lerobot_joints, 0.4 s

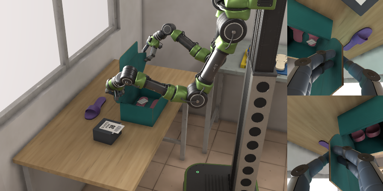R joints 26 -3 121 20 -70 -151, 527 -302 226, 37 49 -79, -78 62 2, 0, tips 0 -10 145, 12 3 145, -12 9 147. L joints 5 14 100 26 -68 -159, 633 138 226, 11 -61 -79, 98 19 -1, 4, tips 0 13 146, 12 -8 146, -12 -9 147. Torso joints 691. Base. Camera 268 1844 1255, 11 -85 -51, -99 -12 0
{"right_j1.pos": 25.7, "right_j2.pos": -2.8, "right_j3.pos": 120.9, "right_j4.pos": 20.2, "right_j5.pos": -69.6, "right_j6.pos": -151.3, "right_grip.pos": 0, "right_thumb_x.pos": 0.0, "right_thumb_y.pos": -9.9, "right_thumb_z.pos": 144.7, "right_index_x.pos": 11.5, "right_index_y.pos": 3.5, "right_index_z.pos": 144.7, "right_middle_x.pos": -11.5, "right_middle_y.pos": 9.3, "right_middle_z.pos": 146.8, "left_j1.pos": 5.0, "left_j2.pos": 14.3, "left_j3.pos": 99.7, "left_j4.pos": 26.0, "left_j5.pos": -67.8, "left_j6.pos": -159.2, "left_grip.pos": 3, "left_thumb_x.pos": 0.0, "left_thumb_y.pos": 12.8, "left_thumb_z.pos": 145.6, "left_index_x.pos": 11.5, "left_index_y.pos": -7.6, "left_index_z.pos": 146.4, "left_middle_x.pos": -11.5, "left_middle_y.pos": -9.5, "left_middle_z.pos": 146.9, "t1.pos": 691.1, "forward.pos": 0.0, "left.pos": 0.0, "turn_left.pos": 0.0}

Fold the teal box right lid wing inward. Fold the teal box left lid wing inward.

{"right_j1.pos": 13.5, "right_j2.pos": -14.9, "right_j3.pos": 132.5, "right_j4.pos": -8.3, "right_j5.pos": -67.9, "right_j6.pos": -116.8, "right_grip.pos": 0, "right_thumb_x.pos": 0.0, "right_thumb_y.pos": 7.9, "right_thumb_z.pos": 136.1, "right_index_x.pos": 11.5, "right_index_y.pos": -6.0, "right_index_z.pos": 140.1, "right_middle_x.pos": -11.5, "right_middle_y.pos": -8.1, "right_middle_z.pos": 139.3, "left_j1.pos": -1.9, "left_j2.pos": 1.8, "left_j3.pos": 115.8, "left_j4.pos": 1.7, "left_j5.pos": -66.8, "left_j6.pos": -128.3, "left_grip.pos": 0, "left_thumb_x.pos": 0.0, "left_thumb_y.pos": -6.2, "left_thumb_z.pos": 136.4, "left_index_x.pos": 11.5, "left_index_y.pos": 4.5, "left_index_z.pos": 140.3, "left_middle_x.pos": -11.5, "left_middle_y.pos": 3.9, "left_middle_z.pos": 140.4, "t1.pos": 691.1, "forward.pos": 0.0, "left.pos": -0.1, "turn_left.pos": 0.0}
